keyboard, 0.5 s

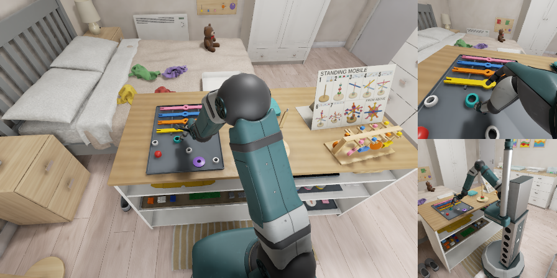R -124 672 600, -55 82 13, 21 -1 98, 33, tips 15 14 124, 15 80 125, 6 43 74. Base. Head -5 50. Camera 1520, 0 77 64, 100 0 0

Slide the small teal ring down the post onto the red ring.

> a10 f12 w1 q1
